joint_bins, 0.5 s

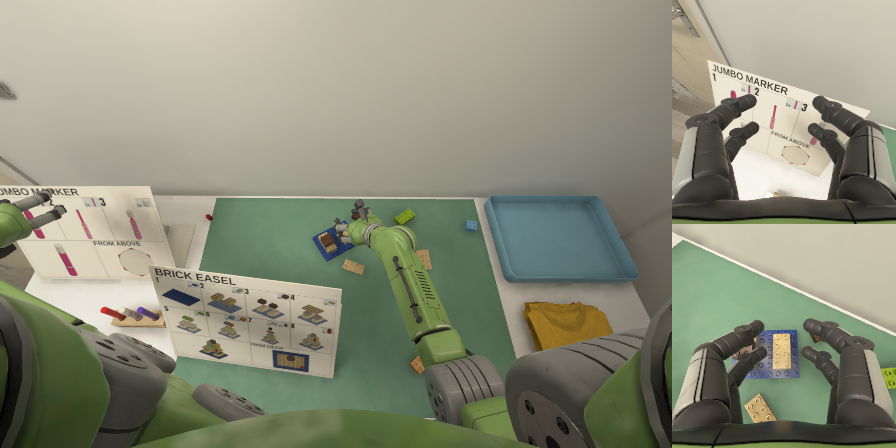R joints -12 -32 60 53 35 -43 68, 550 -34 101, 64 38 -67, 52 -86 0, 43, tips 18 -29 147, 18 30 147, -18 29 147, -18 -29 147. L joints 66 -27 88 49 62 -83 68, 433 623 356, 77 28 -57, 34 -94 0, 62, tips 18 39 147, 18 -39 147, -18 -39 147, -18 39 147. Torso joints 805. Base. Head 0 60. Camera 96 3 873, 50 0 -87, 0 -100 0

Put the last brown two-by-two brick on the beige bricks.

166 203 94 88 212 61 35 89 128 128 128 128 128 128 128 128 128 128 128 128 129 128 128 128 129 128 128 125 128 128 128 128 128 128 128 128 128 128 128 128 128 128 128 128 128 128
